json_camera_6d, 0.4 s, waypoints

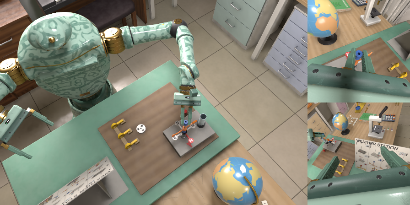R -372 119 812, 77 54 34, -41 82 -40, 110. L 136 82 1058, -4 99 14, -100 -5 7, 17. Camera 1201, -4 -45 -89
{"right": {"position": [-0.372, 0.119, 0.812], "rotation": [0.493, -0.170, -0.853, -0.407, 0.821, -0.399], "gripper": 0.110}, "left": {"position": [0.136, 0.082, 1.058], "rotation": [-0.077, 0.135, -0.988, -0.996, -0.046, 0.071], "gripper": 0.017}}

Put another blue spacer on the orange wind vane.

{"right": {"position": [-0.372, 0.120, 0.812], "rotation": [0.493, -0.170, -0.854, -0.408, 0.821, -0.399], "gripper": 0.110}, "left": {"position": [0.136, 0.084, 1.062], "rotation": [-0.076, 0.138, -0.988, -0.996, -0.048, 0.070], "gripper": 0.008}}
